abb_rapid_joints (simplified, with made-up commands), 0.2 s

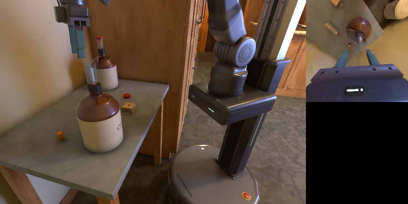R joints -2 35 65 1 73 -10, 638 -41 343, 10 2 -99, -21 98 0, 58. Torso joints 465. Camera 631 510 460, -34 -80 -50, -92 39 0
MoveAbsJ [-1.9,35.5,65.5,1.2,73.0,-10.3], v10, fine, tool0;
g_MoveTo 58.0;
Set_torso [464.6];

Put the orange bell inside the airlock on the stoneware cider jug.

MoveAbsJ [0.6,40.5,60.4,3.1,70.6,-20.9], v300, fine, tool0;
g_MoveTo 44.0;
